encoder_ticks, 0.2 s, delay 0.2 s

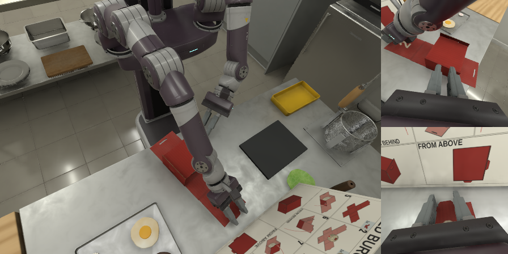R joints -7 70 16 50 138 10 35, 746 -80 21, 75 21 -63, 27 -96 1, 38. L joints -16 -1 83 67 -71 -36 -142, 472 -56 110, 42 -69 -59, -86 -52 0, 17. Torso joints 732. Base. Camera 744 -300 714, -43 29 -85, 47 88 6
1969,2844,2233,2621,3621,2161,2448,38,1868,2031,2989,2812,1245,1639,429,17,732,0,0,2048

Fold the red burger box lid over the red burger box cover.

1968,2857,2226,2614,3617,2159,2452,38,1868,2033,2988,2812,1244,1639,429,17,732,0,0,2048
